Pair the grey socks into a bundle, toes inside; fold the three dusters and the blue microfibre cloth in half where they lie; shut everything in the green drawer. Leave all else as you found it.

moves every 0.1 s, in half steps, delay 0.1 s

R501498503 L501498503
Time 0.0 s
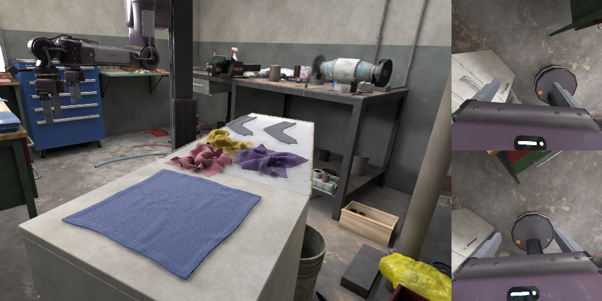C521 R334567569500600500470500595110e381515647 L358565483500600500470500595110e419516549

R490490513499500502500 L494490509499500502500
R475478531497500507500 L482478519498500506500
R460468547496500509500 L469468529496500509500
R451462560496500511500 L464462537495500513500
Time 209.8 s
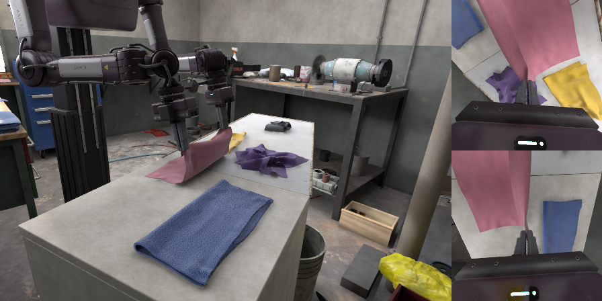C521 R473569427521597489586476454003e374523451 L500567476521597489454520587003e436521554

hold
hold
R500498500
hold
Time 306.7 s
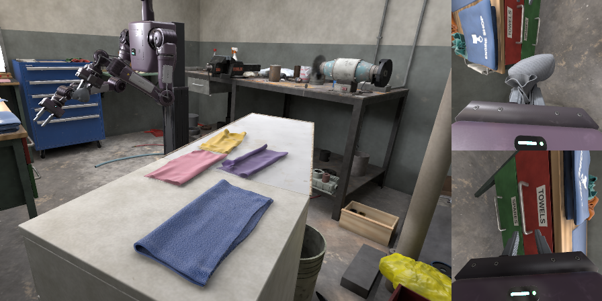C521 R261607606462564433450425456034e325567723 L327568588456581462561558554016e419571640

R500540500e497540497 L501540503e497540497
R502538501e499540497 L502538501e495540496
R501538503e499540497 L502536501e494540498
R501540503e499540497 L502538501e496540499
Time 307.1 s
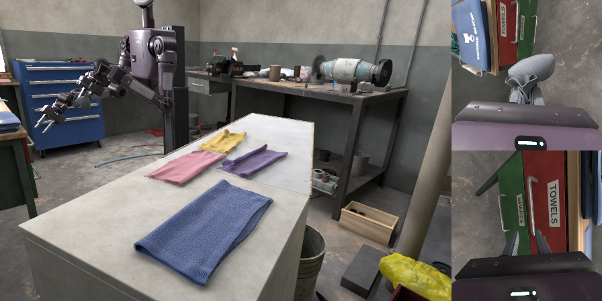C521 R261616606462564433450425456034e325576723 L327577588456582462561558554016e419580640

R502538501e499540497 L501540503e497540497
R502538501e499540497 L501542503e497540497
R500536500e499540497 L502538501e494540498
R499538502e499540497 L502538501e494540498
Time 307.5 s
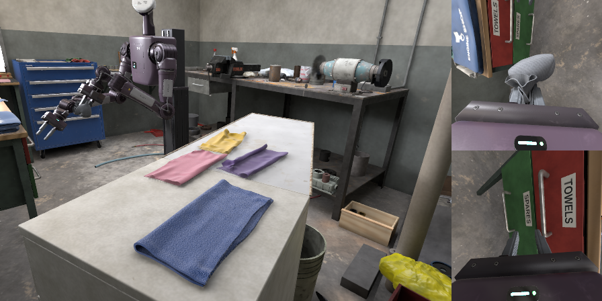C521 R261625606462564433450425456034e325585723 L327586588456581462561558554016e419589640

R501540503e499540497 L501538503e497540497
R502540501e499540497 L501538503e497540497
R502540501e499540497 L502540501e497540497
R502540501e499540497 L502542501e497540497
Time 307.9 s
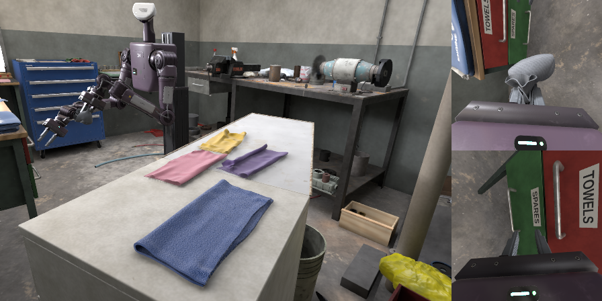C521 R261634606462564433450425456034e325594723 L327595588456581462561558554016e419598640

R501540503e499540497 L502540501e497540497
R499538502e499540497 L502536501e494540498
R500538500e499540497 L499538502e495540496
R502538501e499540497 L499540502e497540497
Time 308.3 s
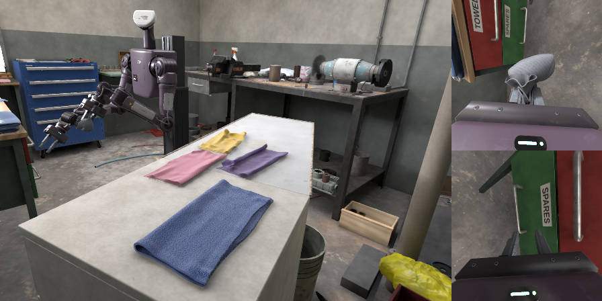C521 R261643606462564433450425456034e325603723 L327604588456581462561558554016e419607640

R502536501e499540497 L502538501e496540499
R501530503e499540497 L502530501e489540500
R499522502e499536497 L501522503e487536499
R500516500e499522497 L501514503e492522499
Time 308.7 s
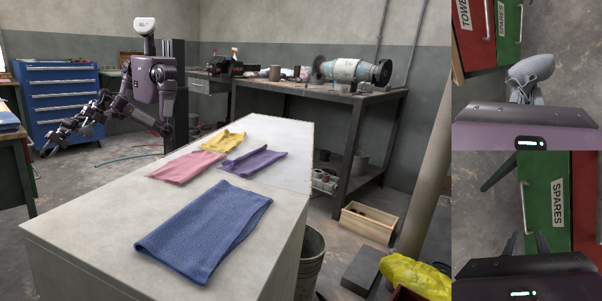C521 R261651606462564433450425456034e325612723 L327612588456582462561558554016e418616640

R502506501 L502506501e497508497
Le500500496
hold
hold
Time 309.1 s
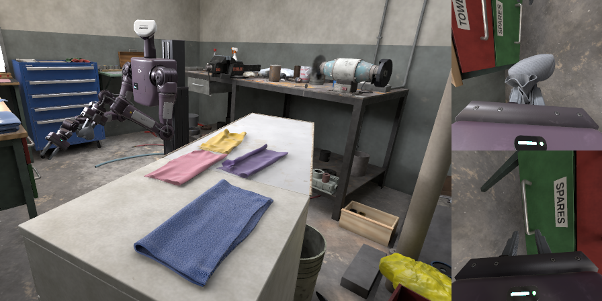C521 R262652606462564433450425456034e325616723 L327613588456581462561558554016e417619641

R492514486500500500494
R484528470
R483534466
R485532466499500502500
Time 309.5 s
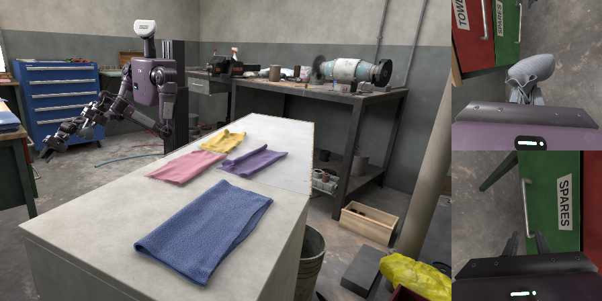C521 R259658601462564433450425456031e322613717 L327613588456581462561558554016e417619641

R483530467
R483532467
R483532466
R485528468
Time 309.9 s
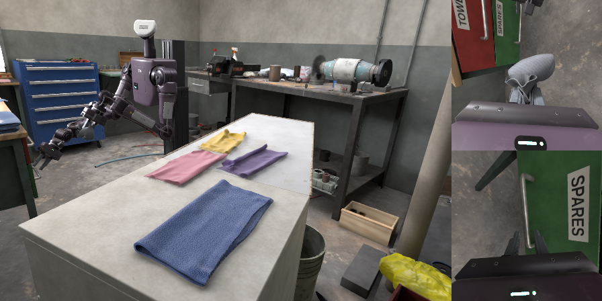C521 R255665594462564433451425456028e320610710 L327613588456581462561558554016e417619641

R491516484
R499504497
hold
hold
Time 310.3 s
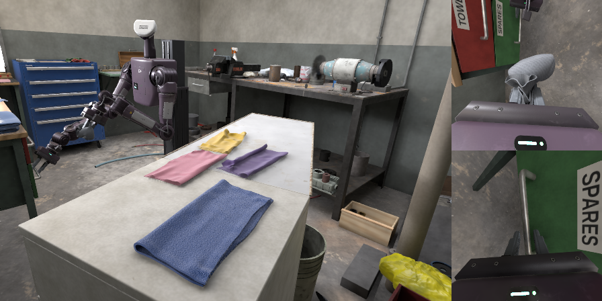C521 R253668591462564433451425456028e317606703 L327613588456581462561558554016e417619641

R501498503500502500472 L499500502
hold
R502498501500500500500
hold
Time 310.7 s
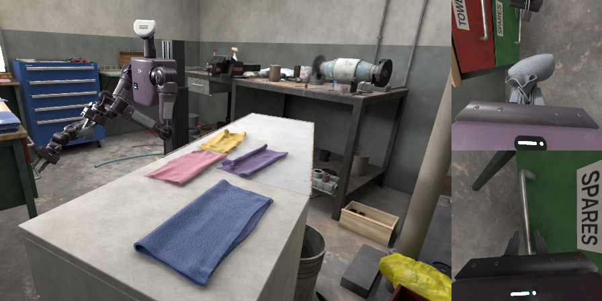C521 R253668591461564433451425457027e318606703 L327614588456581462561558554016e417619640

hold
hold
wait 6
R508500507
R513500511
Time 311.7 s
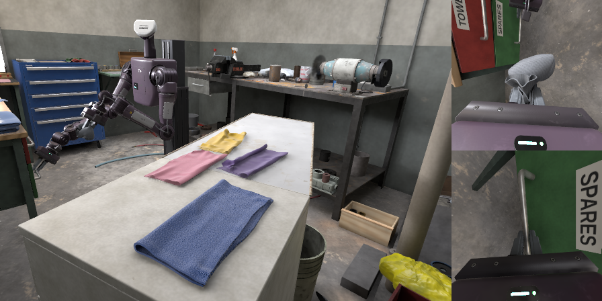C521 R253667591461564433451424456012e317606703 L327613588456581462561558554016e417619640

R516500515
R516500515
R514500514
R515500512
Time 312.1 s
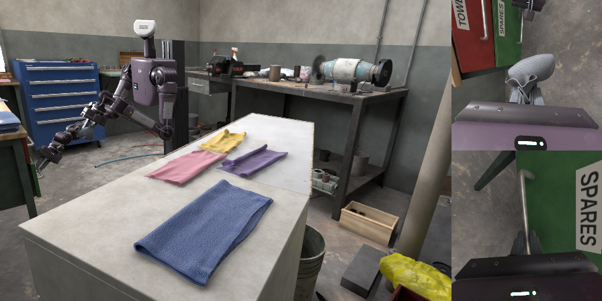C521 R256667593461564433451425456012e319608706 L327613588456581462561558554016e417619640

R515498512
R515498512
R512498509
R505498504
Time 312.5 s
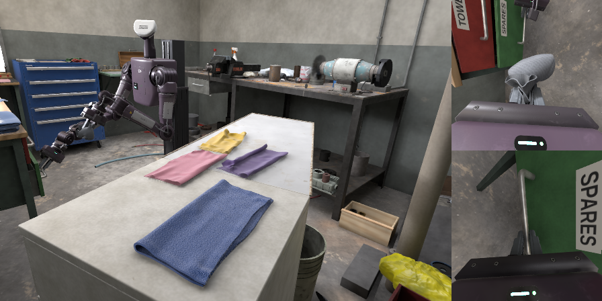C521 R258667595461564433451425456012e321611710 L327614588456581462561558554016e417619640

hold
hold
R518498515
R533498530
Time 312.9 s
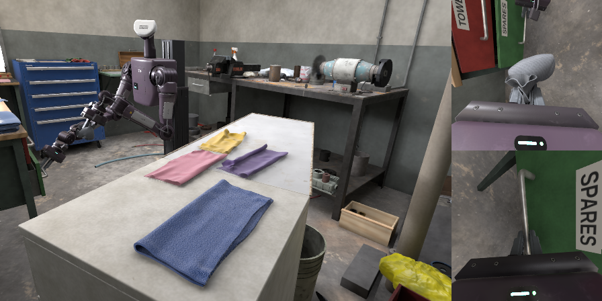C521 R259667596461564433451425456012e321611710 L327614588456581462561558554016e417619640

R541498538
R538498534
R536498534e527514534
R538498534e529514535 Le496498499
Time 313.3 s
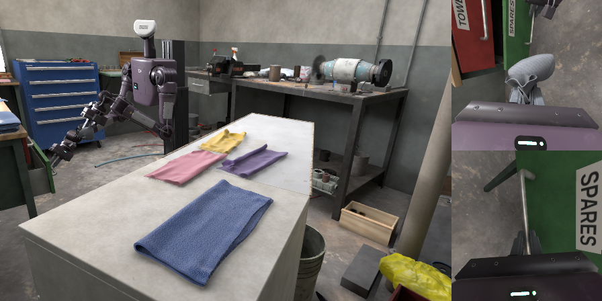C521 R267667603461564434451425456012e326615719 L327613588456581462561558554016e417619640

R538500534
R538500534
R538500534
R538500534
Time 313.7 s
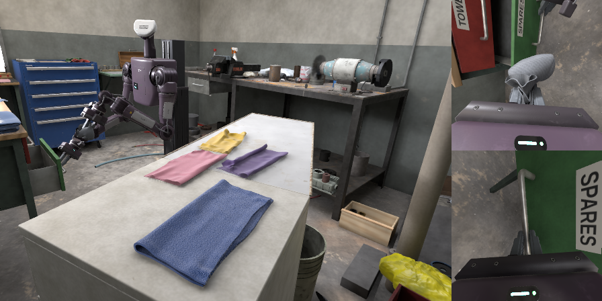C521 R275667611461564433451425456012e332618728 L327614588456581462561558554016e417619641

R537500532
R537500532
R538500534
R540500535
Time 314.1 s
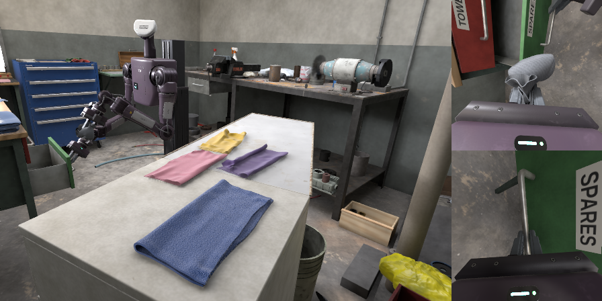C521 R283667618461564433451424456012e336619737 L327614588456581462561558554016e417619641

R538500534
R539500532
R539500532e526498532
R537500532
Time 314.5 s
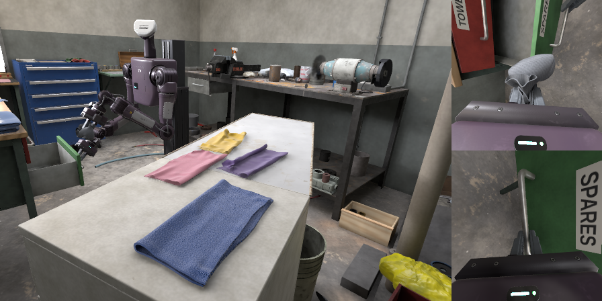C521 R292667625461564433451424456012e341619745 L327614588456581462561558554016e417619641

R522500520
R509500506
hold
hold
R509500506
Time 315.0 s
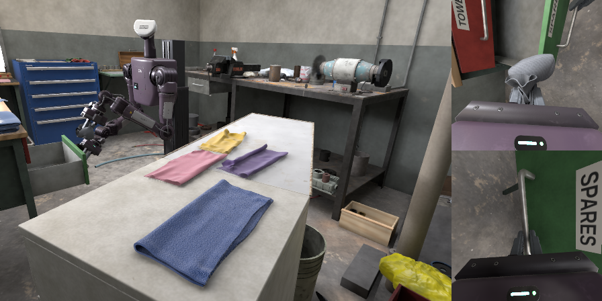C521 R295667628461564433451424456012e344618750 L327613588456581462561558554016e417619641

R516500513 L502498501
R521500517
R521500517
R519500516
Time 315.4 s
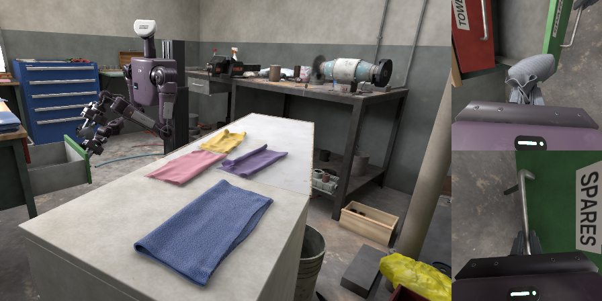C521 R298667631461564433451424456012e345618752 L327613588456581462561558554016e417619641

R519500516
R519500516
R519500516
R513500511
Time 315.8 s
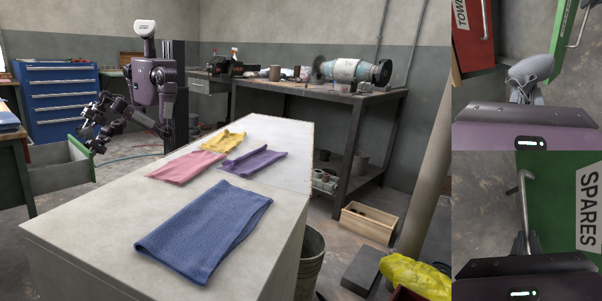C521 R302667634461564433451424456012e347617756 L327613588456581462561558554016e417619641

R507500505
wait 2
R509500506
R513500511
R516502513
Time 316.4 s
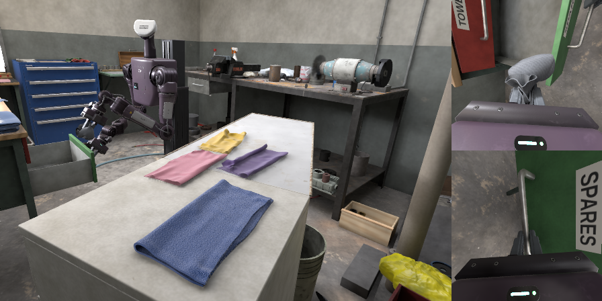C521 R303667635461564433451424456012e348616757 L327614588456581462561558554016e417619641

R516502513
R516502513
R516502513
R516502513
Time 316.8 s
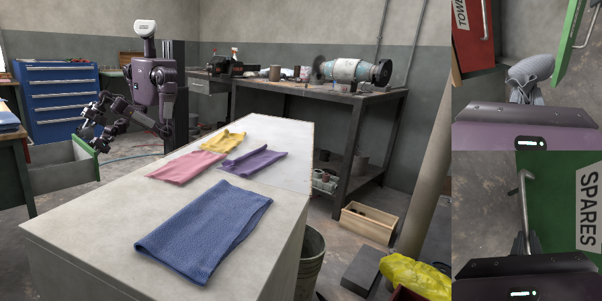C521 R306667638461563433451424456012e349615760 L327613588456581462561558554016e417619641

R516502513
R512502509
hold
hold
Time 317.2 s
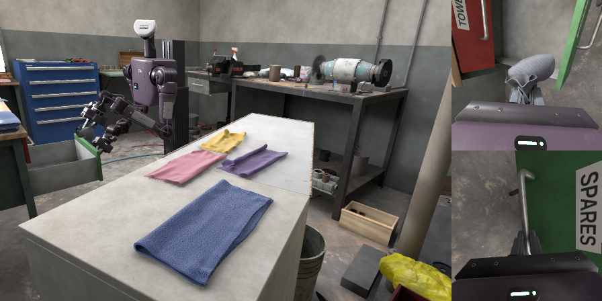C521 R308667640461563433451424457012e350614762 L327613588456581462561558554016e417619641

R507502505
R512502509
R515502512
R515502512
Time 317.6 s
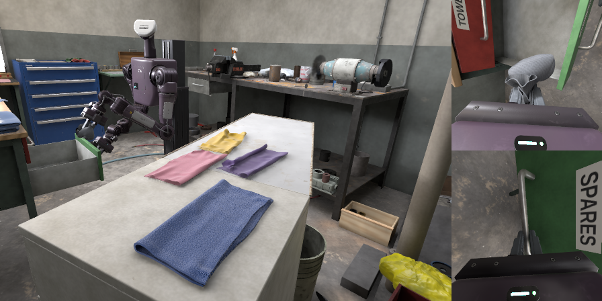C521 R309667641461563433451424457012e350614763 L327613588456581462561558554016e417619641

R515502512
R515502512
R515502512
R513502510
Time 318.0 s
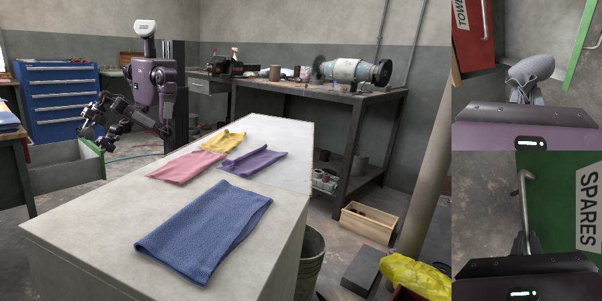C521 R312667643461563433451424457012e351613765 L327613588456581462561558554016e417619641

R510502506
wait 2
R504502501
R504502501501500498517 L497500503
R502502501 L466504517
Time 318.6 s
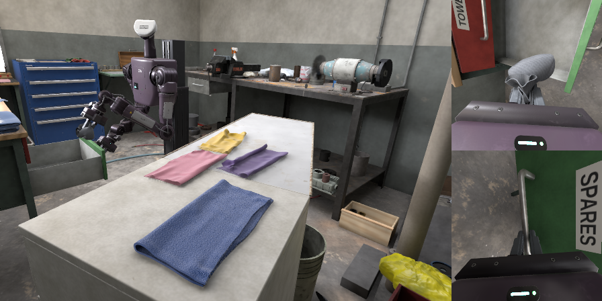C521 R313667644461563433451424457012e352613766 L327613588456581462561558554016e417619641

L434510530
R500502500 L425518533501498498500
L426522529
R498498499 L431524522
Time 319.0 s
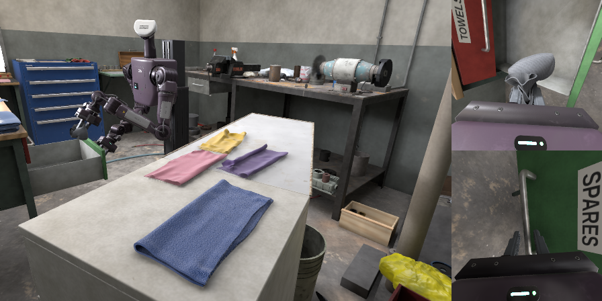C521 R313668644461564434451425456029e352613766 L315616593457582462561557554016e414617630

R501496503 L436528516
R508488512 L443532508500502500500
R515480523 L449534499501500498500
R519470533 L455536493
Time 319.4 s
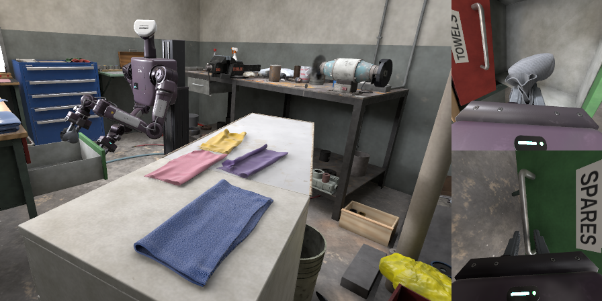C521 R314667645461564434451425456029e352612767 L301623596458582462562557554016e406613622

R519460540e513476539 L458540488
R513456539505502498500 L462548483502502501500
R503456536510506495500 L463554479
R496452537513506494500 L461562478503500499500
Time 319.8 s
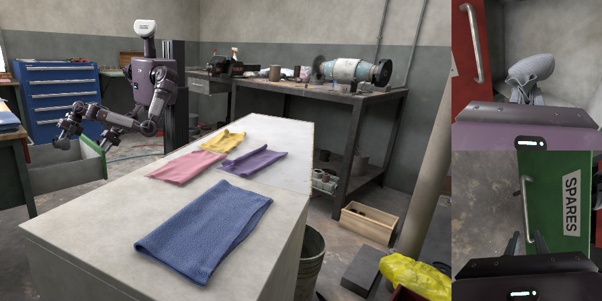C521 R317659653462565435450426455029e354607775 L291632594459583462562556555016e400610618

R493448540513506494500 L462566476
R485444544512506496500 L463570475
R481446542512506496500 L467566474
R488464525510504497500 L481540484500500500500
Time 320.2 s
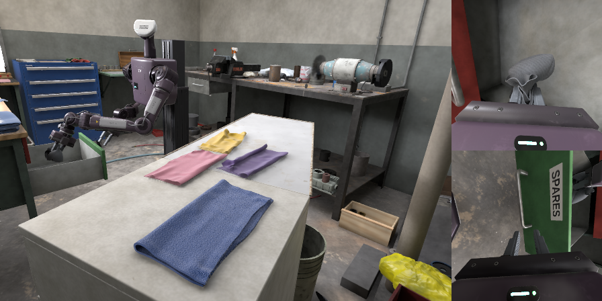C521 R315648662462573443445433451029e354604779 L282647588460584463563554556016e394606615

L495512496
R500498500
L502498501
hold
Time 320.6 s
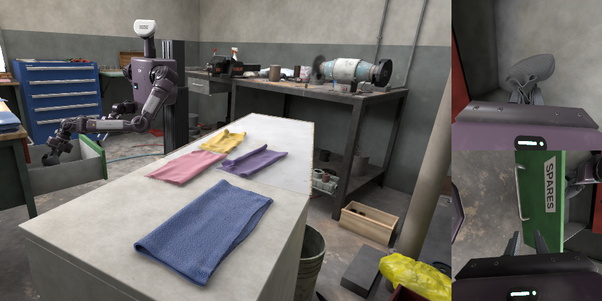C521 R314643665462576447443436449029e354604780 L280653586460584463563554556016e391605615

hold
L492514493502500501500
L483528483
L480532479501500498500
L479532481
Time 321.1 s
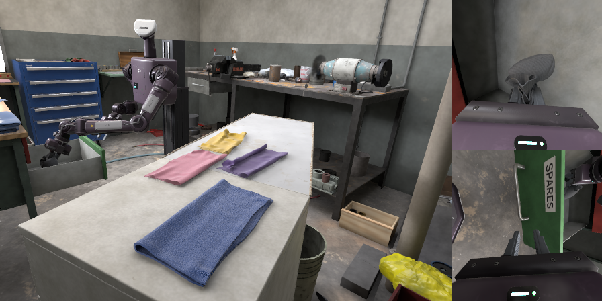C521 R314643665462576447443436449029e354604780 L277656584460584464563554556016e389603615

L479532481
L479532481
L479532481502502501500
L482530485
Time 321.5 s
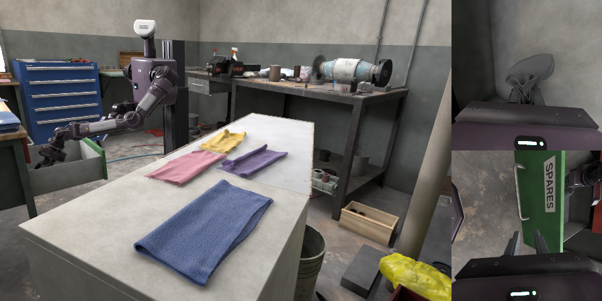C521 R314643665462576447443436449029e354604780 L272664580461585464563553556016e381599616

L491516490500500500500
hold
hold
hold
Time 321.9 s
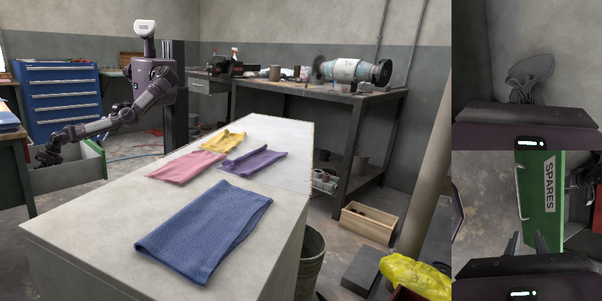C521 R314643665462576447443436449029e354604780 L270668577461585465564553556016e375595617

hold
hold
L502504501500500500540
L502508501500500500540
L502504501500500500540
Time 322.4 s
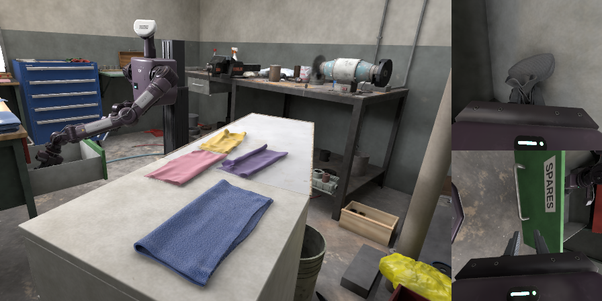C521 R314643665462576447443436449029e354604780 L270669577461585465564552556016e375595617

L502498501500500500540
L502498501500500500529
L502496501
hold
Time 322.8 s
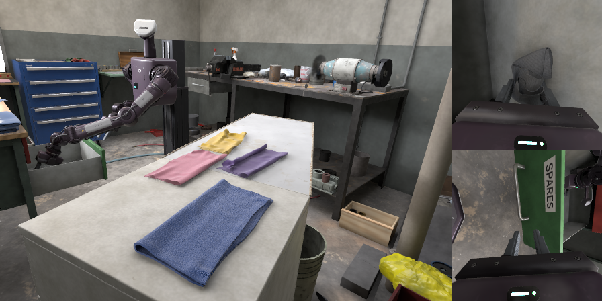C521 R314643665462576447443435449029e354604780 L270669577461585465564552556056e375594618

hold
L502496501
hold
hold
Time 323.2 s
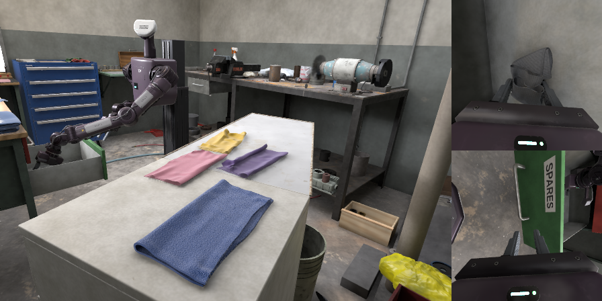C521 R314643665462576447443436449029e354604780 L270669577461585465564552556061e375594617

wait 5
L503496499
hold
hold
hold
hold
L508480507
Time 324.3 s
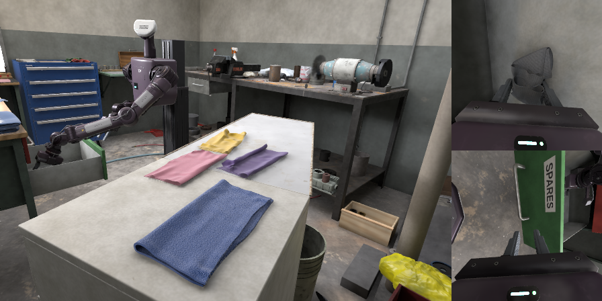C521 R314643665462576447443436449029e354604780 L270669577461585465564552556061e375594617

L515462512
L518454514
L521452517
L524448520502498501500
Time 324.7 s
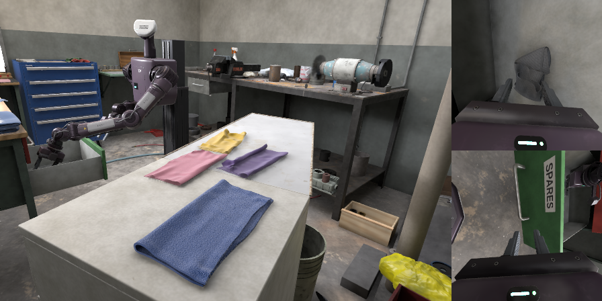C521 R314643665462576447443435449029e354604780 L272662579461585465564552556061e381598615

L526446521504496500500
L530442522504494500500
L535440525504494500500
L538438528504494500500
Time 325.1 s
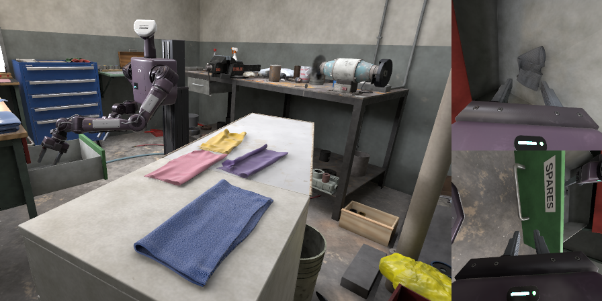C521 R314643665462576447443436449029e354604780 L279649585462586466562551560061e390604616

L538440528504494500500
L526462517
L509486506
hold
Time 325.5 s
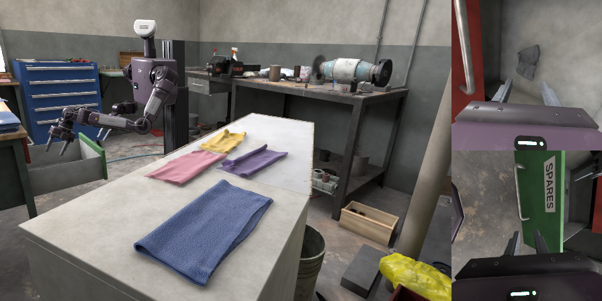C521 R314643665462576447443435449029e354604780 L285639589463587467560550563061e393607618

hold
hold
R502494501 L502494501
R502486501e505490498 L502486501e500488500
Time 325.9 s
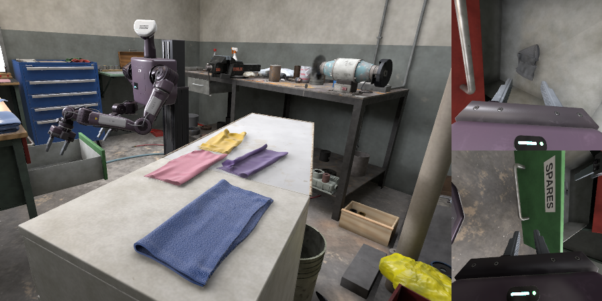C521 R314643665462576447443436449029e354604780 L285639589463587467560549563061e393607619

R502478501e507478498 L502478501e500478500
R502470501e503470499 L502470501e500468500
R502464501e500464500 L502464501e500464500
R503456499e499460497 L500456500e498458499
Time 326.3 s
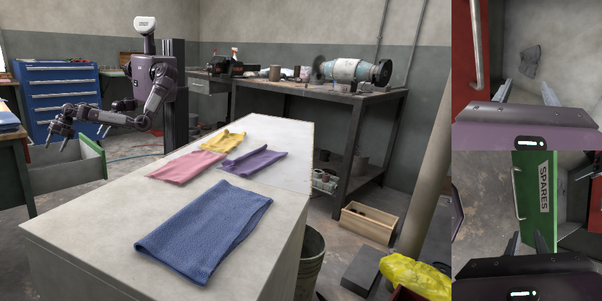C521 R314638665462576447443435449029e355600780 L285633589463587467560549563061e393603619

R502450501e499460497 L500450500e497456501
R502446501e499462497 L502446501e497458501
R502454501e499462497 L502452501e498460499
R502460501e499462497 L503458499e498460499
